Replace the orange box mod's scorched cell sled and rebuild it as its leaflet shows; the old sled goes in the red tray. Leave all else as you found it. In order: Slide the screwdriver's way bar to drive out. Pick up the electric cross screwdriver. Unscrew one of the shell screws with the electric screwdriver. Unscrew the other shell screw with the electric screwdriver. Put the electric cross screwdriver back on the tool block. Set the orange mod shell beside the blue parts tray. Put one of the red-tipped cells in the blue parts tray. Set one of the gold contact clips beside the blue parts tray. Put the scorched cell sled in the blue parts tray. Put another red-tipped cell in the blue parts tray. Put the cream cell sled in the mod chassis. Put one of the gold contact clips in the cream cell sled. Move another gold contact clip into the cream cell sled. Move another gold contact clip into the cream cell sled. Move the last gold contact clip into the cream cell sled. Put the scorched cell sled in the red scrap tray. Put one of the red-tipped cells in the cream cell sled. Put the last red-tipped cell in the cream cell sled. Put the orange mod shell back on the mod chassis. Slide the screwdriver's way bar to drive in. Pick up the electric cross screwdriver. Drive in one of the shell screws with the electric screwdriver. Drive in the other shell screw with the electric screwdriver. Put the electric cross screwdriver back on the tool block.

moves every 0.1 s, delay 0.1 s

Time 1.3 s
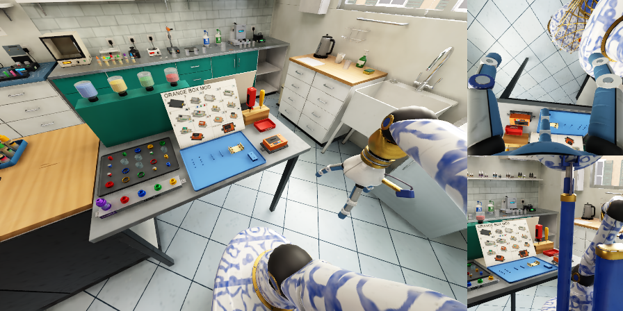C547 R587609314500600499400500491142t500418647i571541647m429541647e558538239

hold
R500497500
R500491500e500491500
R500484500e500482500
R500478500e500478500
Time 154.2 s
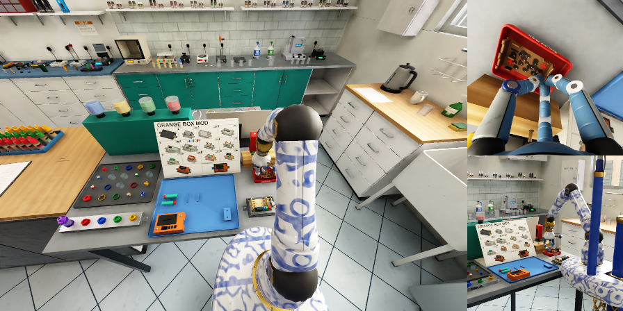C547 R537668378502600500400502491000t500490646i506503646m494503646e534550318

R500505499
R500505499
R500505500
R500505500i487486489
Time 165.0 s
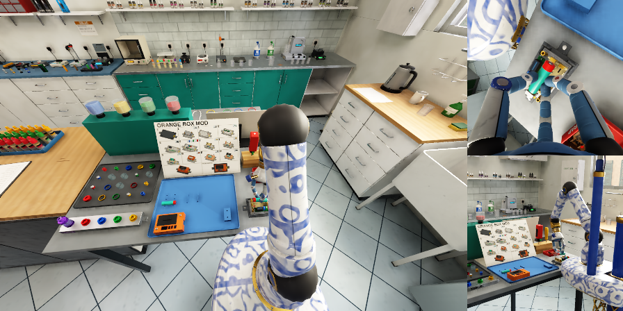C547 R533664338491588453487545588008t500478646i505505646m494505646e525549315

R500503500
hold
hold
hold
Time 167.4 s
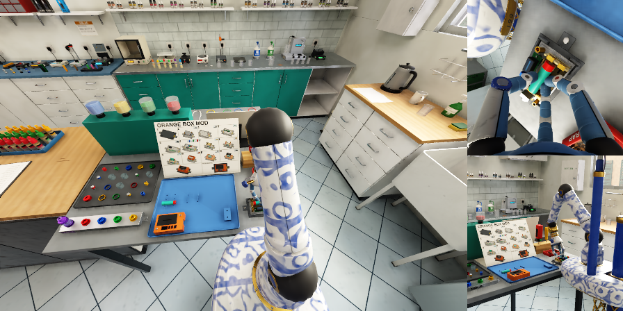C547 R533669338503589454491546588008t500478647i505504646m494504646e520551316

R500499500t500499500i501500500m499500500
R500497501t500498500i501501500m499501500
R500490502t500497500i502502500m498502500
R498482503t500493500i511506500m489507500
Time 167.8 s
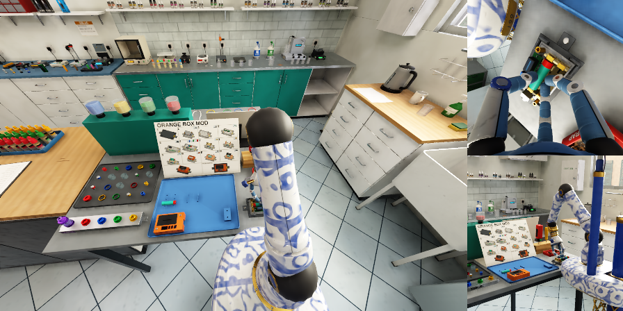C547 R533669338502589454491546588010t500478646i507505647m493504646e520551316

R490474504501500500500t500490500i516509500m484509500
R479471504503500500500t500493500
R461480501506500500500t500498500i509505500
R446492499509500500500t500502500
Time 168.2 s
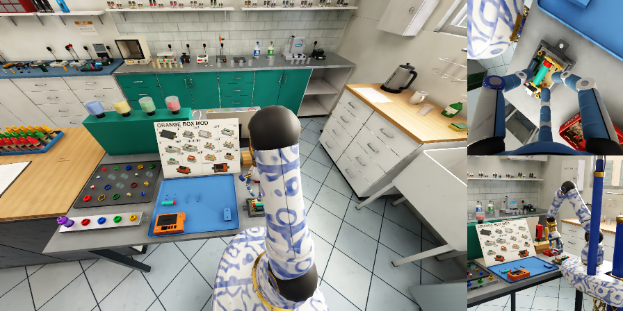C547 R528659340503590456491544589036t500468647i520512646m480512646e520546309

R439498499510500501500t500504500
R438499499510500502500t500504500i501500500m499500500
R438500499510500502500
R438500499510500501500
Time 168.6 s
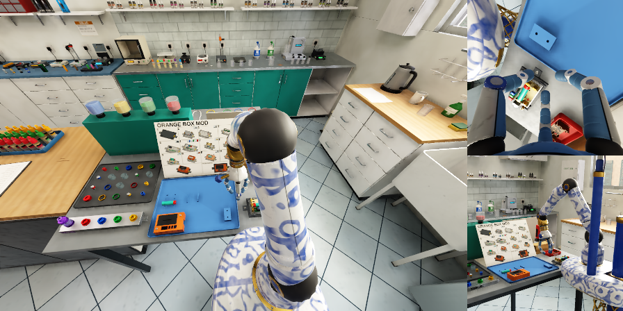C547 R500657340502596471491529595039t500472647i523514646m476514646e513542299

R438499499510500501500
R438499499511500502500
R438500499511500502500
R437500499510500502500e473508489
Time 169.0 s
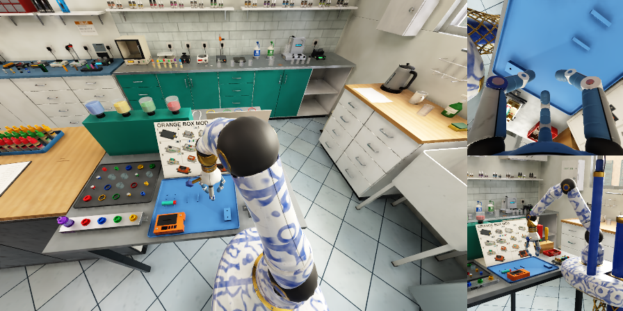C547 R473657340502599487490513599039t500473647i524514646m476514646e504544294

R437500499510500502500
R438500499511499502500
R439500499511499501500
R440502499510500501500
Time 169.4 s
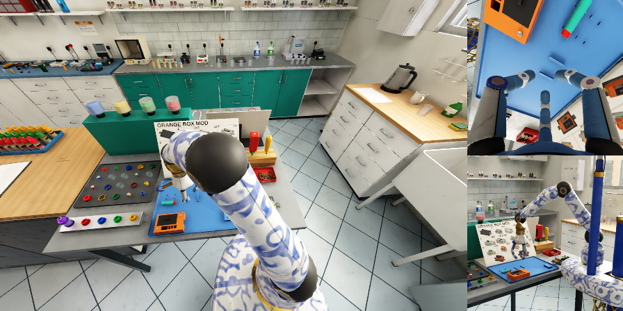C547 R445657340500600502489498599039t500473647i524514646m476514647e491550290

R450511499509500502500
R463520500507500502500
R480523501504500501500
R494521502
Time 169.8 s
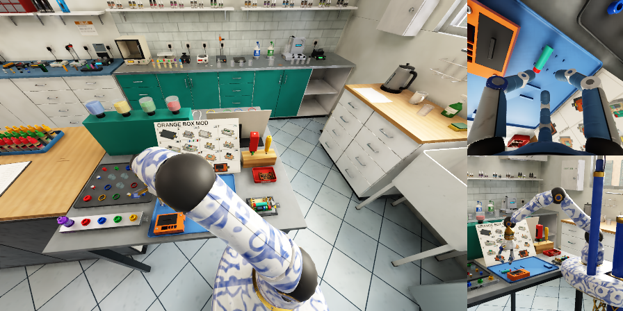C547 R426662340499599513490487599039t500473647i524514646m476514646e479558288

R500512501
R501504501
hold
hold
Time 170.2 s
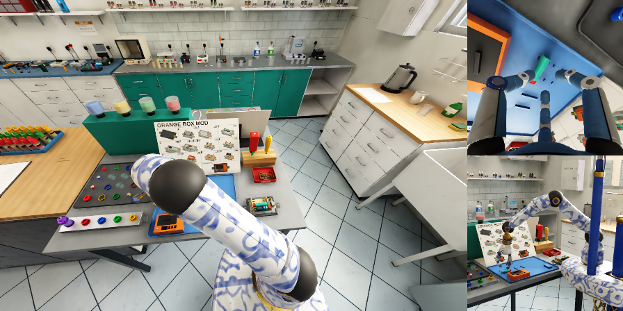C547 R425667340499599514490486599039t500473647i524514646m476514646e478560288

hold
hold
hold
R501505499
R501510498500499500500
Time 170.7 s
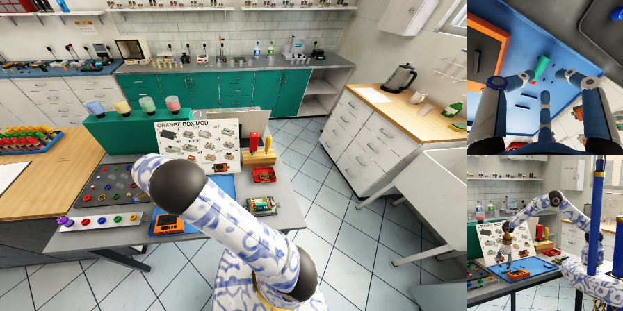C547 R425667340499599514490486599039t500473647i524514646m476514646e478559288

R500511499
R500510499
R500508499
R500506500
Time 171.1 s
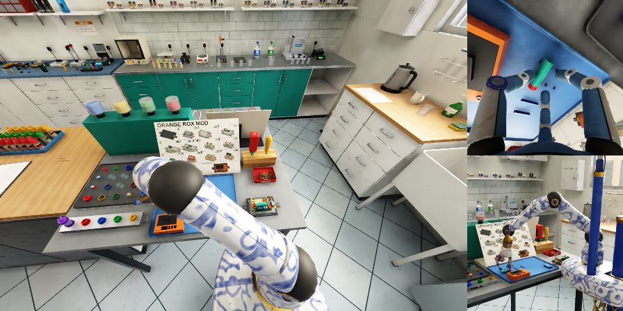C547 R425672339499599514489486598039t500473647i524514646m476514646e477562289

R500504500
hold
hold
hold
Rt500505500i496498500m504497500
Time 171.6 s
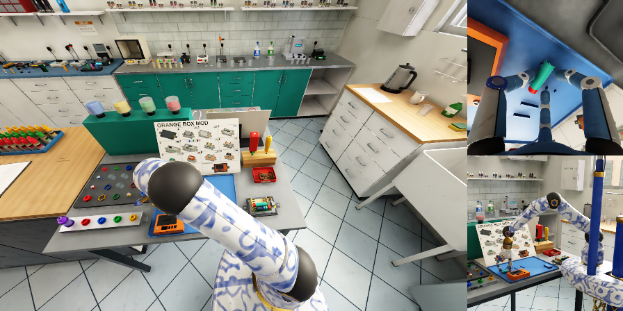C547 R425673339499599514489486598039t500473647i524514646m476514646e476562289

hold
Rt500505500i496498500m504498500
Rt500505500i496497500m504498500
Rt500500499i496497500m504498500
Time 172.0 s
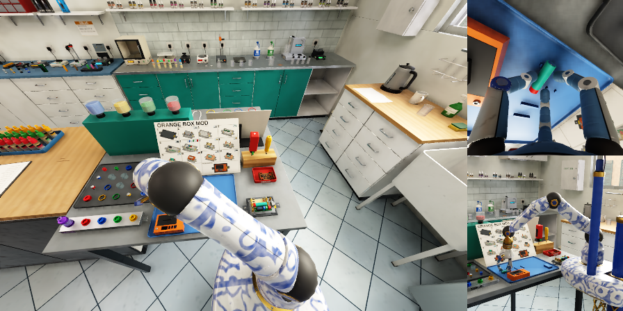C547 R425673339499599514489486598029t500478647i519512647m480511647e476562289

Rt500499500i496497500m504498500
Ri496498500m504498500
Ri496498500m504497500
Ri496498500m504497500
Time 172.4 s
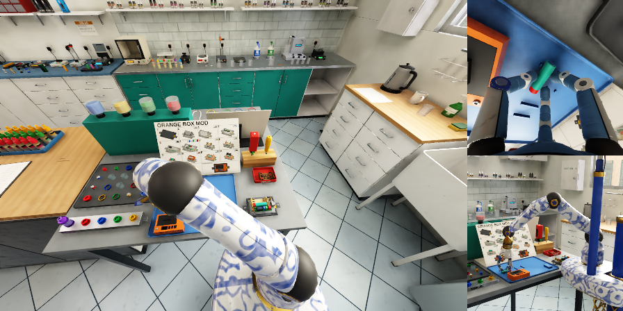C547 R425673339499599514489486598023t500476647i515509647m485509647e476562289

Ri496498500m504497500
Ri496497500m505498500
Ri495497500m505498500
Ri495497500m505497500
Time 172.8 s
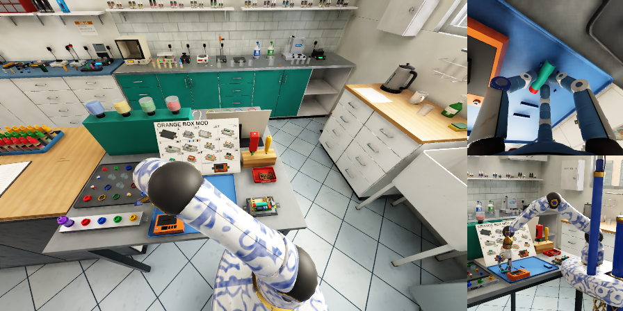C547 R425673339499599514489486598017t500476647i511507647m489507647e476562289

Ri495497500m505497500
Ri495496499m505496499
Rt500504499i497497498m503497498
Rt500508497i492495495m508495495
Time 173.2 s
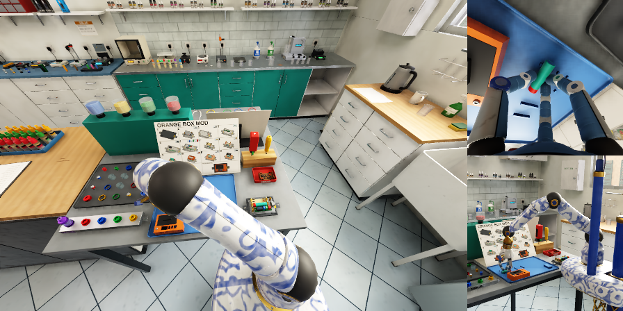C547 R425673339499599514489486598012t500475647i507505648m493505647e476562289

Rt500513495i488492491m512492491
Rt500513495i487492491m513492491
Rt500513495i487492491m513492491
hold
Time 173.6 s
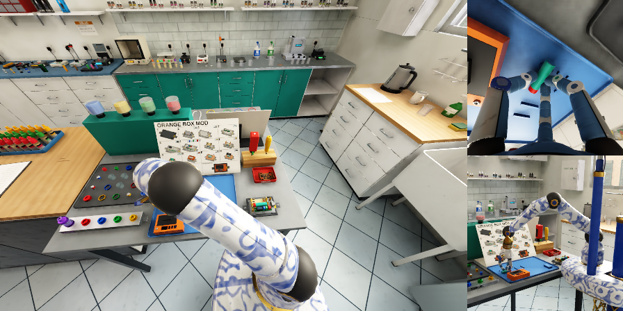C547 R425673339499599514489486598008t500477647i506504646m494504646e476562289

hold
R501494500
R501488500
R500482500
R501478501
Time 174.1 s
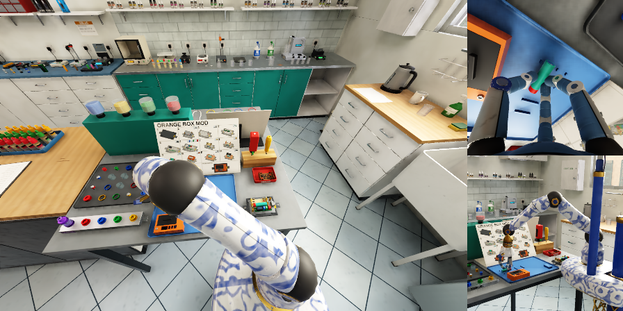C547 R426670339499599514489486598008t500478647i506504646m494504646e477561289

R510472501499500500500
R522470501497501499500
R539480502494501498500
R553493502491501497500
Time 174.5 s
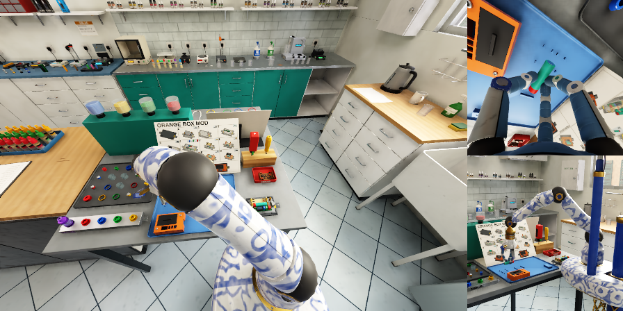C547 R432658340499599511489489599008t500478647i506504646m494504646e484554288

R559499503489501496500
R561500503489501496500e523489510
R561501503489501496500
R562501503489501496500
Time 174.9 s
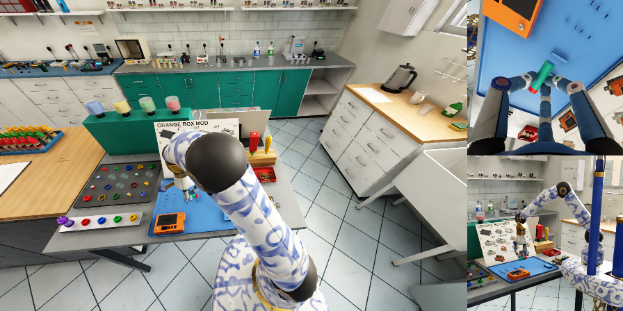C547 R461658340505600493491507599008t500478647i506504646m494504646e498546293

R562501504490501496500
R562501503490501496500
R561501502489501496500
R561501503489501496500
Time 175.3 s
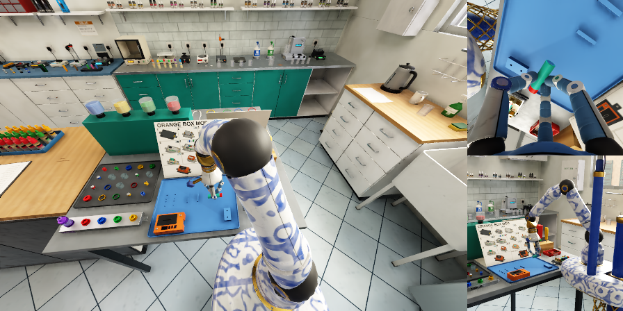C547 R485658341508598480493520598008t500478647i506504646m494504646e505544296

R562501504489501496500
R562501503490501496500
R562502503490501496500
R560503502490501496500e508509521
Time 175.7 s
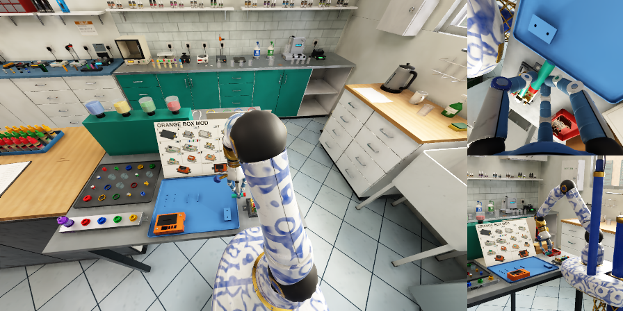C547 R515658342513592463496537593008t500478647i506504646m494504646e514545305

R552508502491501496500
R540515502493501496500
R523518502496500498500
R508516501
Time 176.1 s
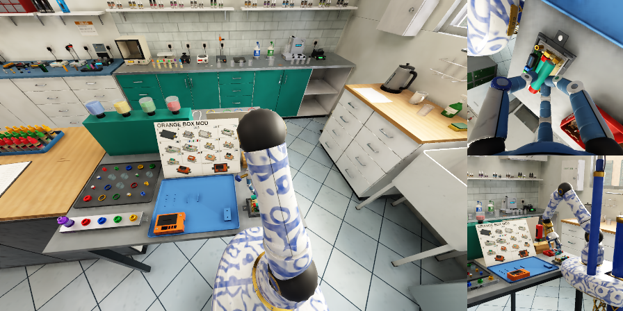C547 R531663342515587454499547588008t500478647i506504646m494504646e515549312

R501509499500500499500
hold
R500500500
hold
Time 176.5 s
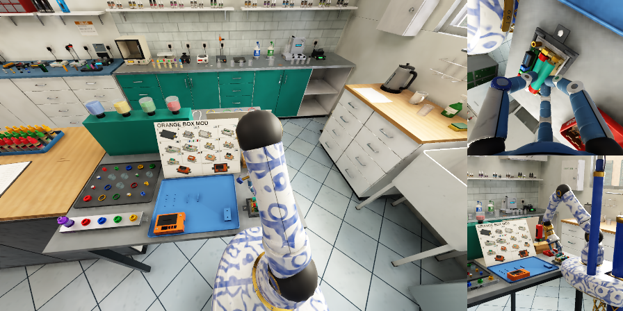C547 R532666342516587454499547588008t500478647i506504646m494504646e515552316

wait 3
R500501500500499500500
R499502501
R499503501499499500500
R500504501499499502500
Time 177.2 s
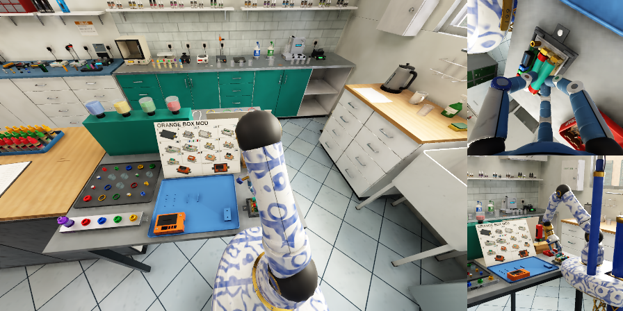C547 R532667342517587453498548588008t500478647i506504646m494504646e514553317

R500505501500499504500
R501505500500500505500
R501505500500500505500
R501505500500500505500
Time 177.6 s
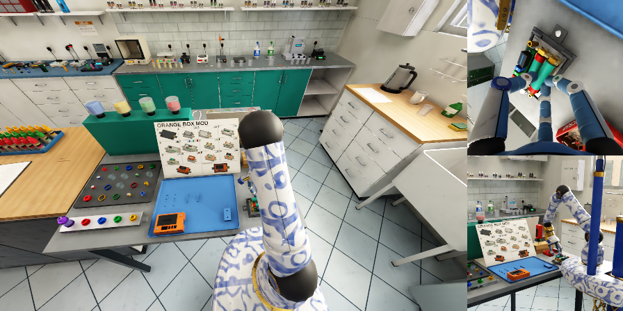C547 R532669342511588453494548588008t500478647i506504646m494504646e517553318

R501505500499500505500
R501505500499500505500
R501504500500500504500
hold
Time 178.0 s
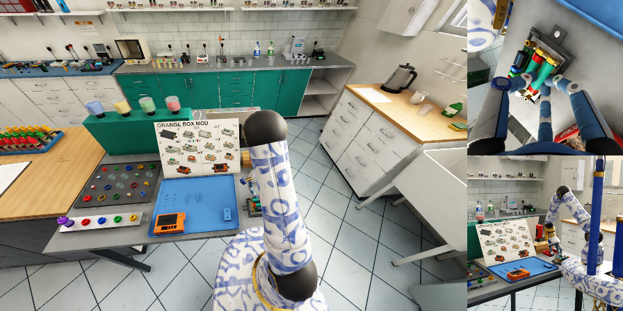C547 R532671342505588452491548587008t500478647i506504646m494504646e519554320

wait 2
R500499500t500511496i490493493m510493493
Rt500504497i501500497m499500497
R500498500t500497499i514507500m486507500
R500497501t500495500i518509501m482509501
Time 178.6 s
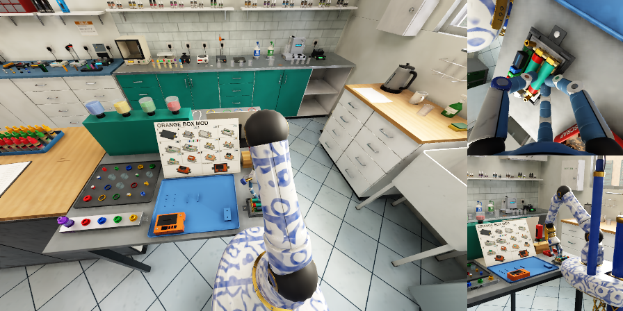C547 R532671342505588453490548587009t500478647i506505646m494505646e520554320

R500492502501500500500t500494501i516508502m483508502
R500486503504500500500m491505501
R500483501512500501500t500499500
R500483500520500502500
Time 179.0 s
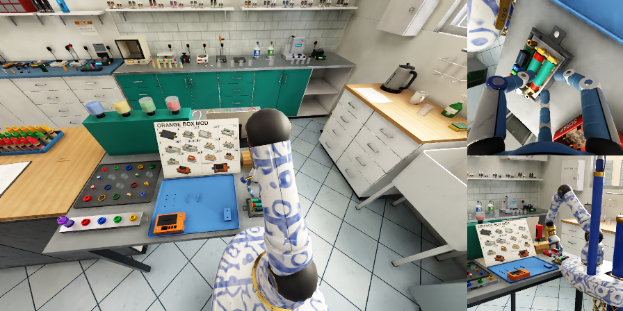C547 R532668343505589455491545589038t500473647i523513647m477513647e520552317

R500482499525500502500
R500483499526501502500
R500487499520501502500
R500492500512500502500
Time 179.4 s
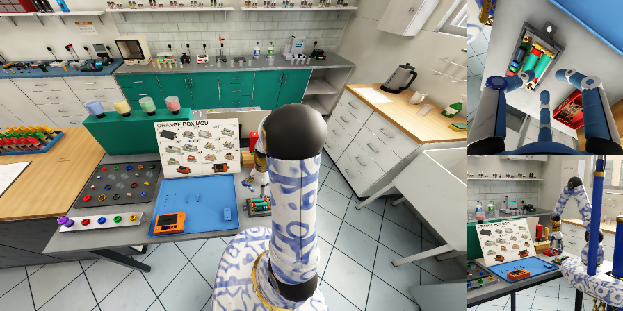C547 R532661344502599488490512599039t500473646i524514647m476514647e526538297

R500497501506500501500
R500499500
hold
hold
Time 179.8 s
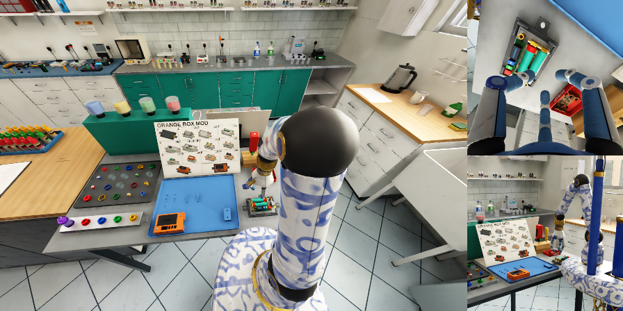C547 R532659344500600500490500600039t500473646i524514647m476514647e529535290

hold
Rt500492503i506504503m493504503
Rt500474506i522512505m478513505
Rt500461503i537521502m463521502
Rt500457497i539523497m461523497
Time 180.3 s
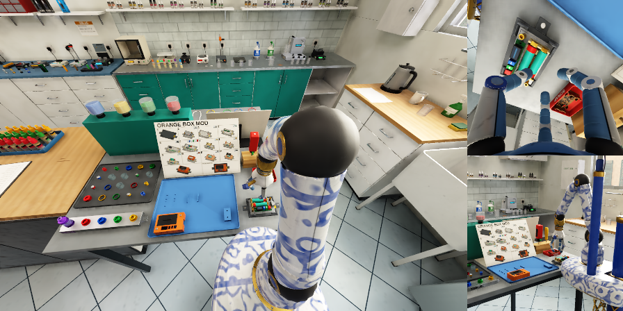C547 R532659344500600500490500600069t500456651i536521651m463521651e529535290

Rt500470495i528516495m472516495
Rt500483496
Rt500493498
Ri502501499
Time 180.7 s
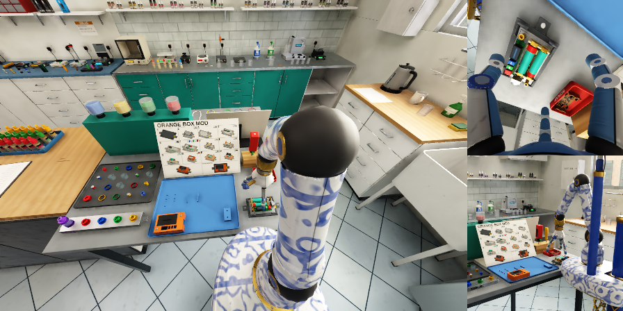C547 R532659344500600500490500600142t500420647i569540647m431540647e529535290

Rt500499500
R496500499t500508500i497499500m503498500
R485500496t500513500i492496500m508496500
R471500492i490494500m510494500
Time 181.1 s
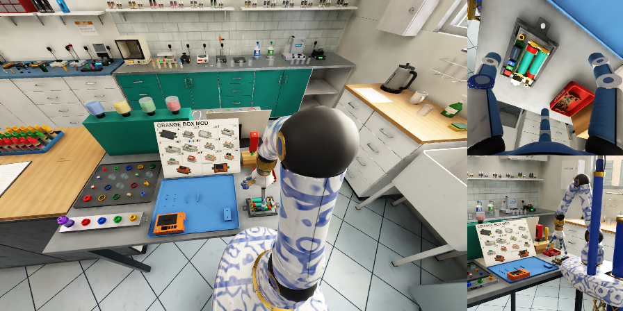C547 R530659344500600500491500600142t500422647i569540647m431539647e528535290

R457500488t500500501i497498501m503498501
R447500485t500495500i501500500m499500500
R442500484t500500499i498499499m502499499
R441500484i498499499m502499499
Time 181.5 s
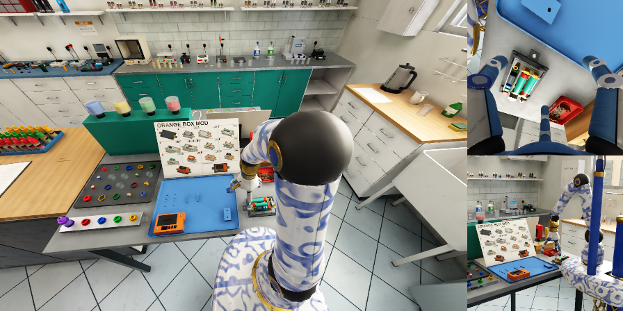C547 R511659339501600500490500600132t500425647i564537647m436536647e523535286

R441500483499499501500t500505499i497499499m503499499
R440500482t500504501i496498501m504498501
R440500483t500499500i499500500m501500500
R441501483t500500501i498498501m502499501
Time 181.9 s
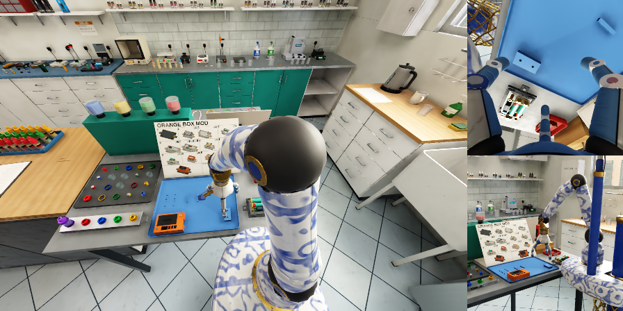C547 R485659331501600500490500599121t500431647i559534647m441534647e514537286

R441501483t500505501i492495501m508495501e472509497
R441500483t500501500i500499500m500499500
R440500484i502501499m498501499
R441501484t500498499i505503499m495503499
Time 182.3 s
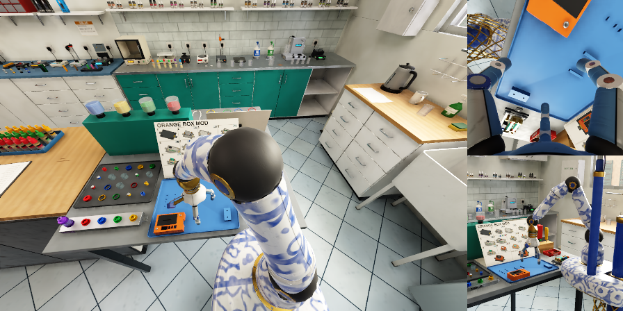C547 R459659324501600500490500599115t500432647i556532648m444532648e501542284

R444502484
R451503486
R467508491
R483510496
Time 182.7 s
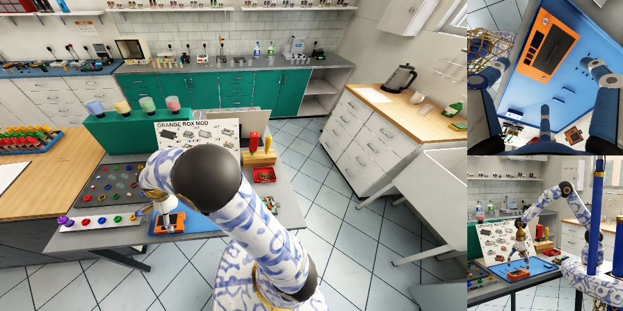C547 R438660318501600500490500599121t500431647i559534647m441534647e491547284

R494506499
hold
hold
hold
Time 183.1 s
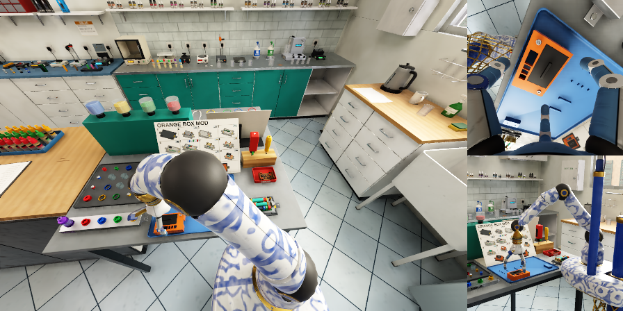C547 R434663317501600500490500599121t500431646i560534647m440534647e488550284

R500500500
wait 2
R500506501500499501500
R500512502
R500515502500499500500
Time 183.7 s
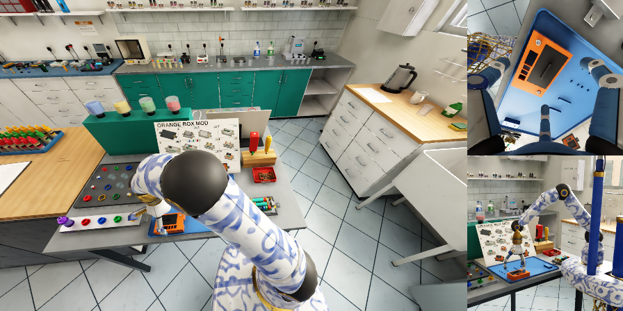C547 R434665317500600500489500599121t500431646i560534647m440534647e487551285

R500515501
R500513501
R500510501
R500505500
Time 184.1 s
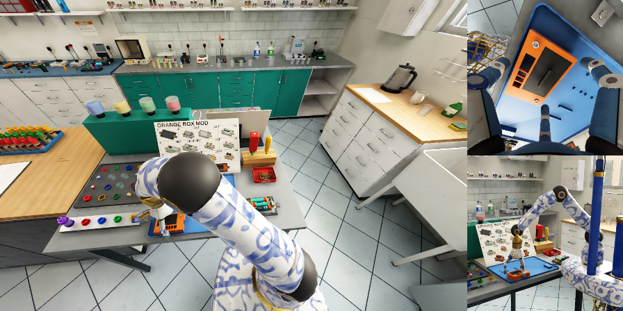C547 R434671318500600500488500599121t500431646i560534647m440534647e485553286

hold
hold
hold
Rt500506500i498499500m502499500
Rt500508500i496498500m504498500
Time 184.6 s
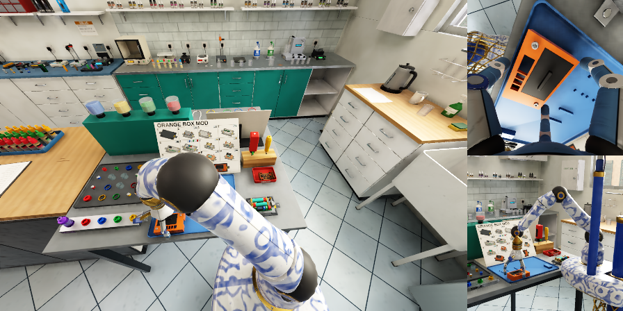C547 R434672318500600500488500599120t500432647i559534647m441534647e484553287

hold
Rt500502500i496498500m504498500
Ri496498500m504498500
Ri496498500m504498500
Rt500502500i496498500m504498500
Rt500503500i496498500m504498500
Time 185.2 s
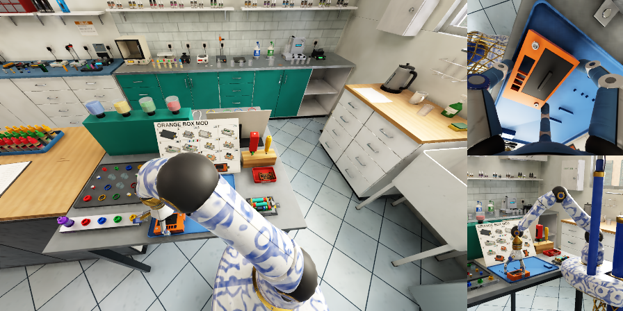C547 R434672318500600500488500599107t500438647i553531647m447531647e484553287

Rt500503500i496497500m504497500
Rt500503500i496497500m504497500
Rt500498500i496497500m504497500
Ri496497500m504497500
Ri496497500m499500500
Ri496497500
Ri496497500m498501500
